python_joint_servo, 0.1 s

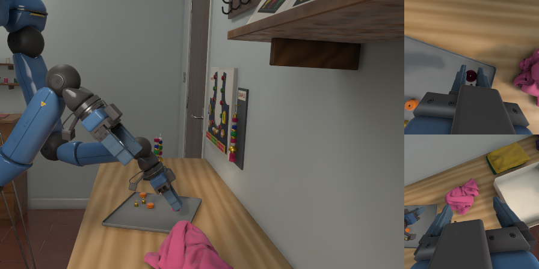R joints 3 10 138 2 -103 -1, 536 -231 315, 70 0 -71, 0 -100 0, 94. L joints -14 11 90 -10 -68 17, 621 116 72, 57 3 -82, 4 -100 0, 25. Torso joints 711. Camera 720 -1113 515, -2 99 -16, 100 3 5
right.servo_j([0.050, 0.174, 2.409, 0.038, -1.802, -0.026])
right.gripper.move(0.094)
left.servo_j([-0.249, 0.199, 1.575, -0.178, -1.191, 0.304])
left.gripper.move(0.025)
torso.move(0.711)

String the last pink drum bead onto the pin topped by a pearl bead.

right.servo_j([0.049, 0.174, 2.409, 0.037, -1.802, -0.026])
left.servo_j([-0.154, 0.159, 1.693, -0.134, -1.258, 0.222])
left.gripper.move(0.000)
